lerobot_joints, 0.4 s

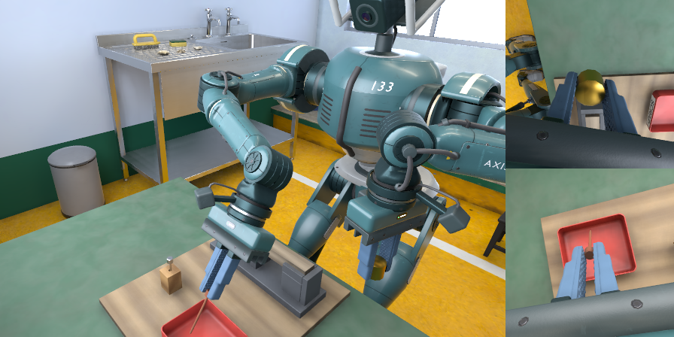R joints 94 -2 -99 68 -117 72 -101, 598 77 131, 57 0 -82, -1 -100 -1, 10. L joints 99 58 -88 112 98 -97 129, 418 249 182, 0 0 -100, 96 -28 0, 29. Torso joints 247. Base. Camera 851 422 563, -62 -64 -46, -72 69 2
{"right_j1.pos": 93.5, "right_j2.pos": -2.3, "right_j3.pos": -99.2, "right_j4.pos": 68.4, "right_j5.pos": -117.4, "right_j6.pos": 72.4, "right_j7.pos": -101.4, "right_grip.pos": 10, "left_j1.pos": 98.8, "left_j2.pos": 57.8, "left_j3.pos": -87.9, "left_j4.pos": 112.1, "left_j5.pos": 97.8, "left_j6.pos": -97.0, "left_j7.pos": 128.7, "left_grip.pos": 27, "t1.pos": 247.1, "forward.pos": 0.0, "left.pos": 0.0, "turn_left.pos": 0.0}

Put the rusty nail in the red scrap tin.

{"right_j1.pos": 89.7, "right_j2.pos": -3.6, "right_j3.pos": -101.6, "right_j4.pos": 64.5, "right_j5.pos": -119.7, "right_j6.pos": 68.6, "right_j7.pos": -101.4, "right_grip.pos": 0, "left_j1.pos": 98.8, "left_j2.pos": 57.8, "left_j3.pos": -87.9, "left_j4.pos": 112.1, "left_j5.pos": 97.9, "left_j6.pos": -97.1, "left_j7.pos": 128.8, "left_grip.pos": 0, "t1.pos": 247.1, "forward.pos": -0.1, "left.pos": 0.2, "turn_left.pos": 0.0}
